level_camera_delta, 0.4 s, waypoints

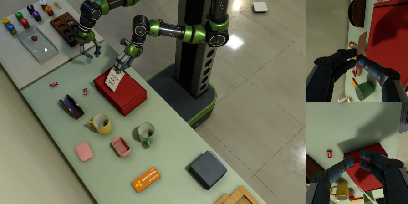R -335 1131 953, 16 97 -19, 88 -5 48, 10, tips 0 -14 145, 12 13 146, -12 13 147. L -189 1094 828, -62 53 -58, 39 85 36, 0, tips 0 7 144, 12 -7 145, -12 -7 146. Base. Camera 1283, -2 86 51, 100 3 0

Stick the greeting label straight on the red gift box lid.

R500500500500500500501t500499499i500500501m500500500 L501500499501500499500t500496498i500505498m500505498 B500499500
